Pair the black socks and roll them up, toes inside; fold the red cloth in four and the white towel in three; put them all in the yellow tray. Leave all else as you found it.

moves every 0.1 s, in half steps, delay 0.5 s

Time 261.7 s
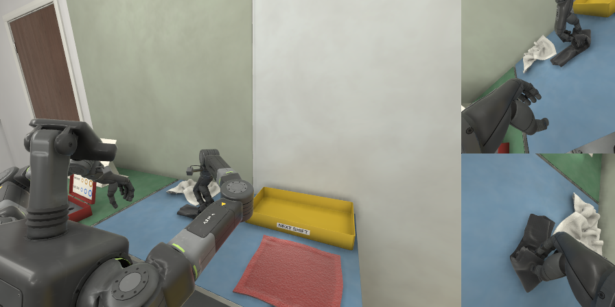C515 R468614461532592475428540556009t515534625i522556627m504559625r487552622l473553610e499570390 L390594438500600500454500411044t515483624i521424625m504423625r487423622l473421610e304568426

hold
hold
hold
hold
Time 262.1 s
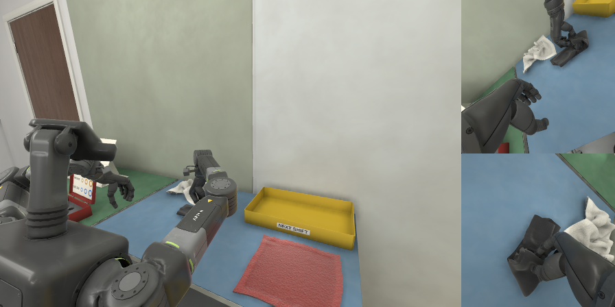C515 R465616463540588475424548545009t515534625i522556627m504559625r487552622l473553610e490570395 L390594438500600500454500411044t515483624i521424625m504423625r487423622l473421610e304567426

R500498498t501507498i499494498r501500500l499501500
R498498500502500502500t501499499i499504499m500506500r500509501l498510501
R494498503502500504500t500487500i499514500m500515501r500520501l499517501
R492496503503500508500t500482499i499518499m500517500r500524500l500521500
R490496503505500508500t500484500i500517499m500512500r500515499
R490496503505500508500t500492500r500508499l501510499e502498498
R490496503505500508500l501506499
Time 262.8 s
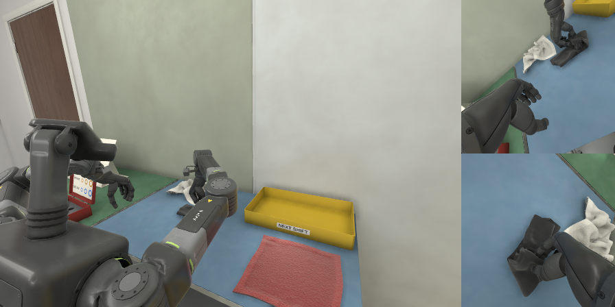C515 R465616463540588475424547545009t515534625i522556627m504559625r487552622l473553609e490570395 L390594438500600500454500411044t515483624i521424625m504423625r487423622l473421610e304567426

R490494503507500509500i500501500
R494488501510500515500
R500482498512500519500
R506474495515500525500
